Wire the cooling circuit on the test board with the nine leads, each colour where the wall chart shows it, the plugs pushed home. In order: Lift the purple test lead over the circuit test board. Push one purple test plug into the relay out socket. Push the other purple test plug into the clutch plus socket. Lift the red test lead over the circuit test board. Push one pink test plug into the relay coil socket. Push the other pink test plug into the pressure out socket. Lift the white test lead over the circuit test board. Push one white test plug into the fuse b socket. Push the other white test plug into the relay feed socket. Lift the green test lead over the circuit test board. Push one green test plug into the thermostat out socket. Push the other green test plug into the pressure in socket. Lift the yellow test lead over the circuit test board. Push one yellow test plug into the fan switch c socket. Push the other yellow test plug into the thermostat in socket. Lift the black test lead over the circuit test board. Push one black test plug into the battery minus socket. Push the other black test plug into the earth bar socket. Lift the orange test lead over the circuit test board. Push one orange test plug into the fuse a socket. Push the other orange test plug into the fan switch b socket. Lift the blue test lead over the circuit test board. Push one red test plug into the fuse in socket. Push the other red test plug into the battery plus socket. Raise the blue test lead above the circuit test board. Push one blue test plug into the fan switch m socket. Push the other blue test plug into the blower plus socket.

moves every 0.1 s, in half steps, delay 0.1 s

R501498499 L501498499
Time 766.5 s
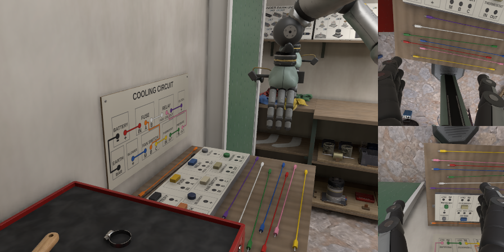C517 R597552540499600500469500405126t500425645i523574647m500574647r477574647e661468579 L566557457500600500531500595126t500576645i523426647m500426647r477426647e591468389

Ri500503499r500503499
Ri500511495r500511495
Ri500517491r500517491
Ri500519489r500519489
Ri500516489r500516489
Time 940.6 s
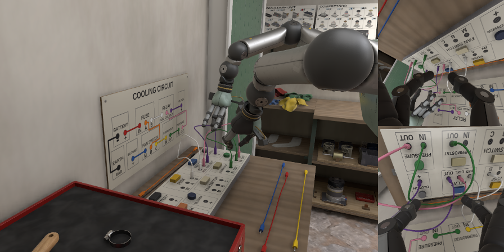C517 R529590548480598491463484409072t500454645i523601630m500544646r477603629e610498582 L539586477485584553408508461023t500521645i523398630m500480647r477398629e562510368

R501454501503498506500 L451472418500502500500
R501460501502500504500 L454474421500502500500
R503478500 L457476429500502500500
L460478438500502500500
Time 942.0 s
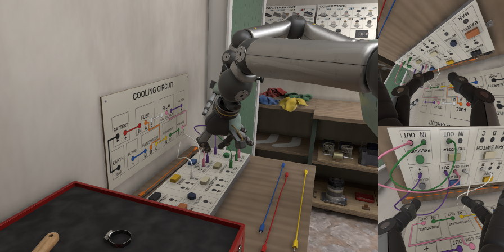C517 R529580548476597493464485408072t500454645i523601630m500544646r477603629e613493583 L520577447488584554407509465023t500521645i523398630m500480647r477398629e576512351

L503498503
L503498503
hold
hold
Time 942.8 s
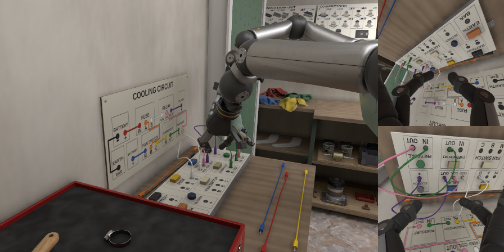C517 R534581544478597491474486404060t500459640i523601630m500537640r477603629e615493584 L521577448488584554407509465023t500521645i523398630m500480647r477398629e575512351

R558508456504466496500t500509491m500491493
R557510454504466496500m500490497
R559510452504466496500m500490499
R559510454501466496500t500503500m500489499e500492494
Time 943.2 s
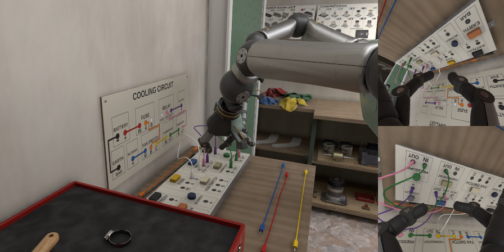C517 R546583534483598490499489401038t500471628i523601630m500526631r477603629e616491584 L521577448488584554407509465023t500521645i523398630m500480647r477398629e575512351

R559510454501466496500t500505502m500489500 L504498501
R559508454504466496500t500508501m500495500
R558508453504466496500t500510501m500495500
R558510453501466496500t500511500
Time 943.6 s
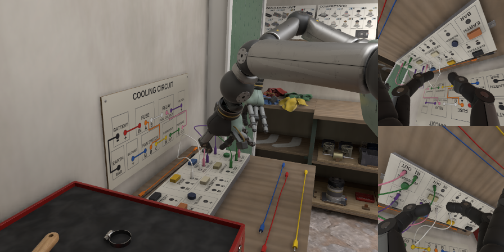C517 R559585524489599489524492403022t500476629i523601630m500516631r477603629e616489583 L521578448488584554407509465023t500521645i523398630m500480647r477398629e575512351

R558510453501466496500t500499499m500498499r500499501
R559510454504466496500t500500498i500499500m500493497r500497503e484490476
R559510454504466496500t500500499i500501499m500499500r500499500e481488471
R558510453503466494500t500505500i500502498e479492472 L503498500
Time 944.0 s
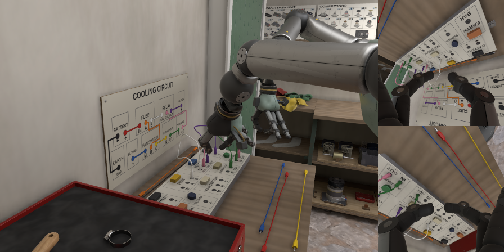C517 R571588513494599490548494413013t500480628i523600632m500511629r477602630e614488579 L521578448488584554407509465023t500521645i523398630m500480647r477398629e575512351

R558510453501466496500t500505501r500501499e478496471
R559510452503466497500t500502500m500499500e476496467
R558510456504466496500t500503498i500501499m500494497r500502499e475496463
R558510456503466494500t500502500i500503497m500501501r500503497e473496458
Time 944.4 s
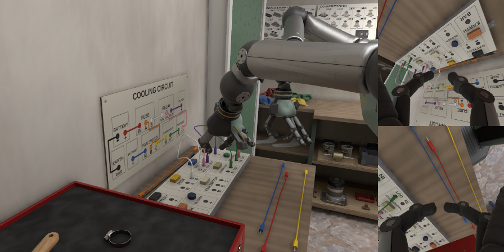C517 R584591502500600491569494428010t500484629i523600632m500511630r477600632e609486573 L521578448488584554407509465023t500521645i523398630m500480647r477398629e575512351

R558514453501466496500i500504496m500502501
R558524453503466497500i500504496
R557540454503468497500i500503498
R551558460503470497500
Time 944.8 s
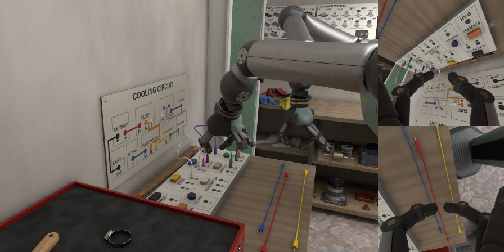C517 R596595492505600495585493448009t500485629i523599632m500512630r477602629e602486562 L521578448488584554407509465023t500521645i523398630m500480647r477398629e575512351

R540578472503478497500i500503497e453550442
R524588484500488497500e459562456
R510584495e470564474
R504576501499498501500
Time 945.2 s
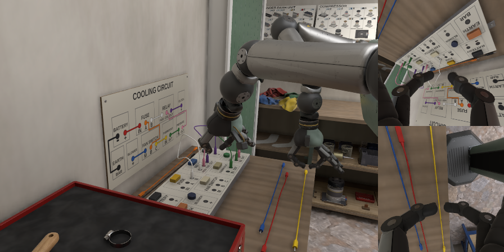C517 R603613486508600497591492460009t500485629i523602629m500512630r477603629e592496549 L521578448488584554407509465023t500521645i523398630m500480647r477398629e575512351

R503562503
R503548500
R503526500
hold
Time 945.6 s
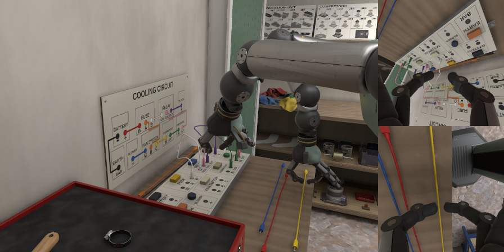C517 R603626486507600497591492460009t500485629i523603629m500512630r477603629e588508546 L521578448488584554407509465023t500521645i523398630m500480647r477398629e575512351

hold
R501498501
R501502501
R499514501
R496526502
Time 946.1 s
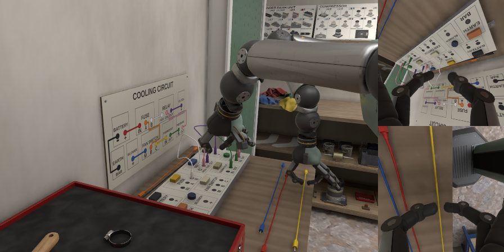C517 R603626486507600497591492460009t500485629i523603629m500512630r477603629e587509546 L521578448488584554407509465023t500521645i523398630m500480647r477398629e575512351

R496532502500498500500
R500532503
R500526503
R504520501
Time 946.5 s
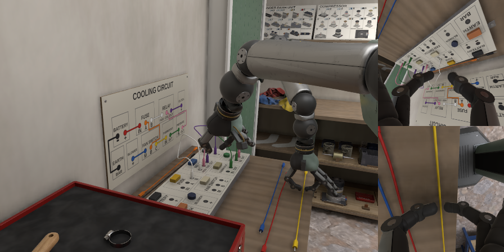C517 R601633487507600497592492461009t500485629i523603629m500512630r477603629e586514546 L521578448488584554407509465023t500521645i523398630m500480647r477398629e575512351

R503510500
hold
hold
R503502500t500503500m500497500
Rt500504500m500495500
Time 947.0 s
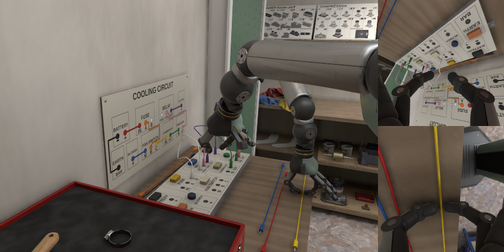C517 R602636487507600497592492461008t500486628i523603629m500512630r477603629e586517545 L521578448488584554407509465023t500521645i523398630m500480647r477398629e575512351

R503502500
Rt500504501m500495500
Rm500495500
Rt500503501m500495500
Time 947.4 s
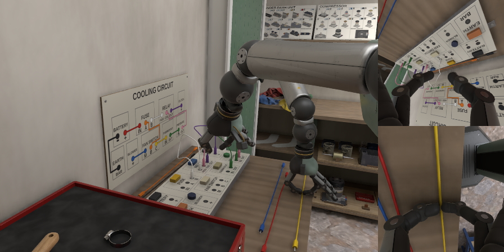C517 R601636487507600497592492461000t500490628i523603629m500507630r477603629e586517545 L521578448488584554407509465023t500521645i523398630m500480647r477398629e575512351

Rt500503501m500495500
Rt500499500m500498499
R503502503t500503498i500498502m500494496r500498502
R503498503t500506496i500494505m500489493r500494505
R503492503t500508496m500486491r500494505e501492496
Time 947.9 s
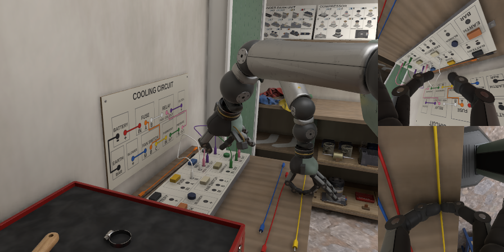C517 R601636486507600497592492461000t500491629i523602629m500506631r477602629e586517545 L521578448488584554407509465023t500521645i523398630m500480647r477398629e575512351

R503486500i500494505r500494505e501486499
R506478500i500494505r500494505e503482500
R507472498i500493505r500493505
R510468498t500508495i500493505r500493505
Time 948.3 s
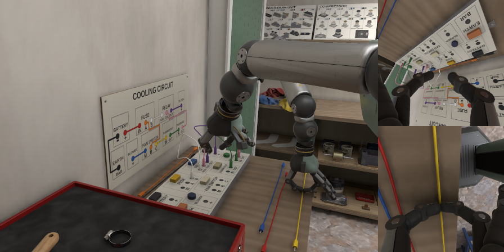C517 R602633486507600497592492461000t500491629i523595635m500505632r477595635e586514545 L521578448488584554407509465023t500521645i523398630m500480647r477398629e575512351

R511466497i500493504r500493504
R511468497i500493504r500493504
R513472498i500494503r500494503
R508482500i500494503r500494503
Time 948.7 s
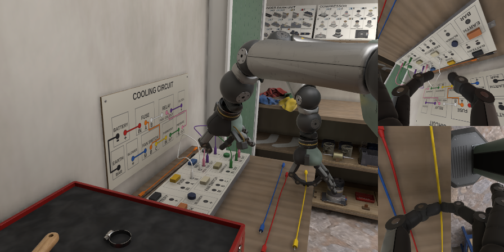C517 R604626486507600497592492461000t500491629i523586641m500505632r477586641e587509545 L521578448488584554407509465023t500521645i523398630m500480647r477398629e575512351

Ri500495503r500495503
Ri500495502r500495502
hold
hold
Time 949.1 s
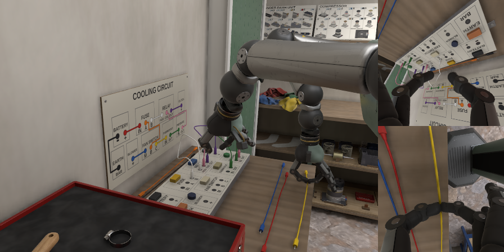C517 R604624485507600497592492461000t500491629i523580644m500505632r477580644e588507546 L521578448488584554407509465023t500521645i523398630m500480647r477398629e575512351

Ri500499500r500499500
hold
R501484496497504500500
R500460492491512497500
R495434487486518495500
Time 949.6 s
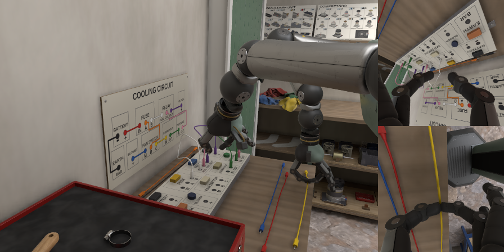C517 R604623485507600496591492460000t500491629i523577645m500505632r477577645e588507546 L521578448488584554407509465023t500521645i523398630m500480647r477398629e575512351

R492416485483522492500e533456561
R492404482480526492500e542450564
R494402480480526492500
R494402480478526491500
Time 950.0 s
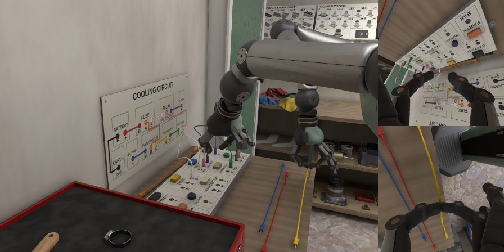C517 R603606481510598482583482448000t500491629i523577645m500505632r477577645e595498559 L521578448488584554407509465023t500521645i523398630m500480647r477398629e575512351

R492402479478528491500
R494404480480526492500
R492400479480526492500e545480548
R491402480478526491500e545484545
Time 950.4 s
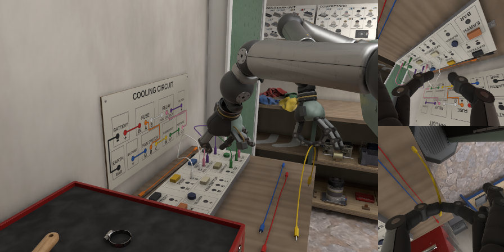C517 R601584476511593465570468436000t500491629i523577645m500505632r477577645e605492572 L521578448488584554407509465023t500521645i523398630m500480647r477398629e575512351

R491404480478526491500e541492544
R487410485478528491500e539498543
R480416492478528491500
R472424501480526492500
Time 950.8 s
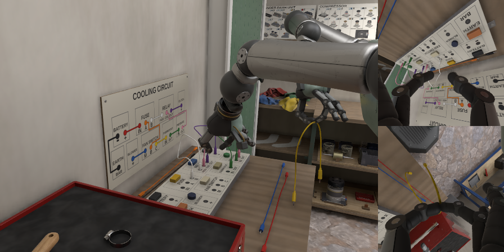C517 R598563472507586449553453429000t500491629i523577645m500505632r477577645e615489581 L521578448488584554407509465023t500521645i523398630m500480647r477398629e575512351

R463432507480526492500
R456440511478526491500
R450446519477526492500
R443452526479526494500e529524533
